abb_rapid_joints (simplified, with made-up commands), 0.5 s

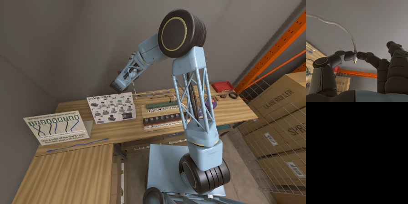R joints -20 38 36 112 64 -89 -41, 732 360 520, 94 -32 -10, 10 -3 99, 5, tips 0 -20 159, 30 93 177, 0 8 162, -30 93 177. Torso joints 661. Base. Head 3 53. Camera 14 208 1004, 60 3 -80, 5 -100 0
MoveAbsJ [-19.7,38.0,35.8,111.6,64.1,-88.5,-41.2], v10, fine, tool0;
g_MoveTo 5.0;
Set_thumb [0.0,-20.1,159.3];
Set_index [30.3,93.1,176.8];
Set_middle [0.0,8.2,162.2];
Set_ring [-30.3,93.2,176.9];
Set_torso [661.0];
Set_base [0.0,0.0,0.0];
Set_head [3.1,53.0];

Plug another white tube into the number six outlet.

MoveAbsJ [-20.1,38.1,36.0,111.5,64.6,-88.9,-40.9], v20, fine, tool0;
g_MoveTo 0.0;
Set_thumb [0.0,-10.1,153.4];
Set_index [30.3,93.2,176.6];
Set_middle [0.0,-6.8,153.0];
Set_ring [-30.3,92.7,177.2];
